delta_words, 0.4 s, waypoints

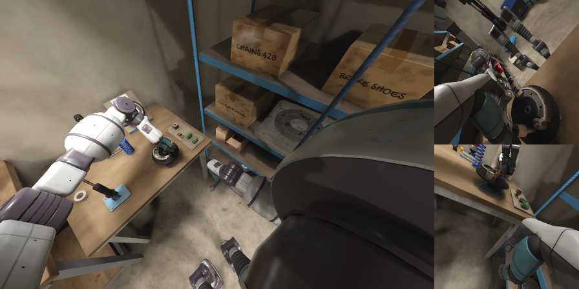R -16 800 342, -1 100 1, -51 -1 86, 19, tips 21 30 153, 23 85 155, 9 54 93. L -286 646 469, 25 93 28, -76 0 65, 100, tips 22 3 154, 29 -120 155, 6 -116 155. Base. Camera 1506, 0 82 57, 100 0 0

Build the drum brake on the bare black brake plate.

R right 0 ccw 1 open 1t500500500i501500500m500500500 L left 1 down 12 near 1 tipaway 1 ccw 1 close 15t500483501i499512501m501505500 B500500500
